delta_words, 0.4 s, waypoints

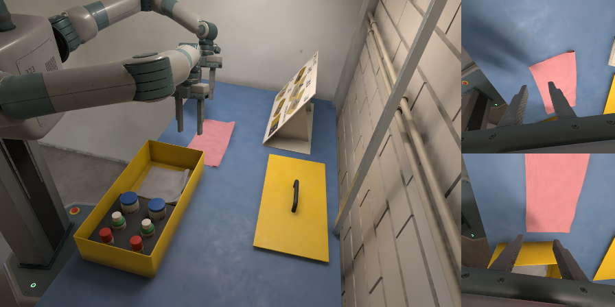R -103 650 919, 3 95 -30, 93 -13 -34, 66. L -67 652 1169, 1 91 -42, 92 -17 -35, 45. Base. Camera 765, 4 63 77, 100 -6 0

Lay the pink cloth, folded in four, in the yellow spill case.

R right 92 up 4 away 5 tipaway 6 cw 29 tipright 4 L left 13 up 5 near 30 tipaway 9 cw 27 tipright 11 open 21 B500500500
